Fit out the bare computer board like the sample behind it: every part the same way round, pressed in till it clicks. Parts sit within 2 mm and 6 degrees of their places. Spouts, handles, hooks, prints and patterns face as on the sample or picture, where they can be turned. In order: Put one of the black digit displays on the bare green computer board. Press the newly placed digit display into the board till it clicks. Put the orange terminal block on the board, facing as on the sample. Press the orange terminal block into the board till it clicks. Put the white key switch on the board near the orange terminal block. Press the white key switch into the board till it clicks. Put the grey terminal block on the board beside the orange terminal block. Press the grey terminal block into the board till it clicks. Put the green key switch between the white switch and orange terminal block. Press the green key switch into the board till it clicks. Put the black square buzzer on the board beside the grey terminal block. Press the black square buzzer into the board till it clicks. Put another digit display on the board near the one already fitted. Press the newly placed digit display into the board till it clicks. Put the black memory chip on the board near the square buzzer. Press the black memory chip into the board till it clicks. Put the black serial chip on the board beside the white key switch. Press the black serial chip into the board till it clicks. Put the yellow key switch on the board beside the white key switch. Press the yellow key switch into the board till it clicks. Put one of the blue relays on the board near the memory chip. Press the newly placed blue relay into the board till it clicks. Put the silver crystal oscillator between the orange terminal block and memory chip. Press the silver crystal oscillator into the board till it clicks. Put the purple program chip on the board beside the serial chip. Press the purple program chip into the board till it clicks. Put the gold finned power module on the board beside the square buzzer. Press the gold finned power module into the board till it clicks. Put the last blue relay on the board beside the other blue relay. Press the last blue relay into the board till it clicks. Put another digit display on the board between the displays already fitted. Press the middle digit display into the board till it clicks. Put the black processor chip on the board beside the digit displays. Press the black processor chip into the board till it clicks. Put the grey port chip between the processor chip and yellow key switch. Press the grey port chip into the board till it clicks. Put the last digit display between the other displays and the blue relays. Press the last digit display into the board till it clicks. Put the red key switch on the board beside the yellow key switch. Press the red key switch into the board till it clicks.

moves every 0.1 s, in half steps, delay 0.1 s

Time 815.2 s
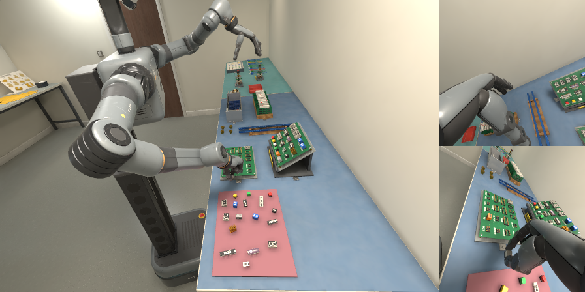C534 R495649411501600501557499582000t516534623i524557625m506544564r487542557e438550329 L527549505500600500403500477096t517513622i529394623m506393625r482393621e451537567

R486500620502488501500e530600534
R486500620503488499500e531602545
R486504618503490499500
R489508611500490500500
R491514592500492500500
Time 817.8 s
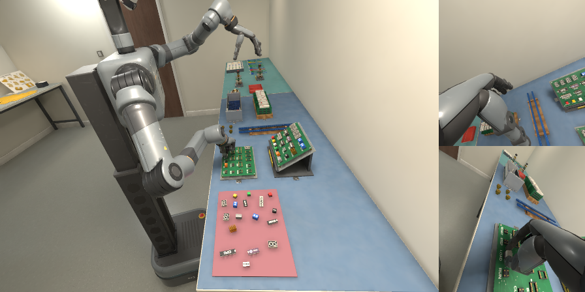C534 R490657459501600502544498590002t516533623i524558625m506545563r486543556e450594353 L527549505500600500403500477096t517513622i529394623m506393625r482393621e451537567

R500496500t500498500i500502500
R500488500t500497500i500503500
R500482500t500499500i500503500m500499503r500499502
R500482494499498502500m500500506r500499505
R498486487497496501500t501500500m500500506r500499505
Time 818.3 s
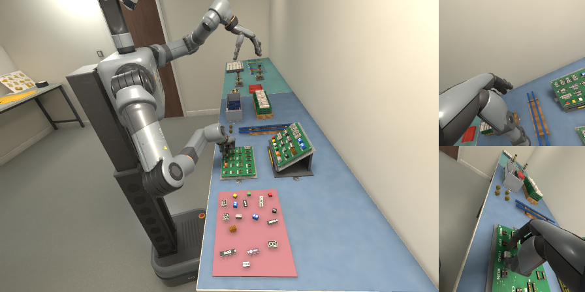C534 R490655459501600502544498590007t516530623i525562625m506544564r487542557e450593352 L527549505500600500403500477096t517513622i529394623m506393625r482393621e451537567

R498492480498494499500i500501500m500500506r500499506
R497498478498494499500m500500505r500499505
R498508487m500500504r500499504
R499518496m500500503
R499526502r500500501
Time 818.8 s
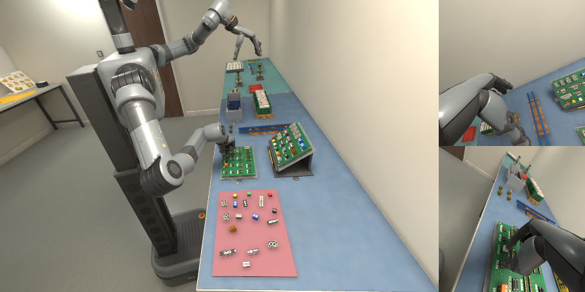C534 R490653455501600500541499591007t517530623i525563625m506544573r487540565e451589349 L527549505500600500403500477096t517513622i529394623m506393625r482393621e451537567

R499536502r500500501
R499536497i500504502
Ri501508504
Ri501511505
R496534488i501513505
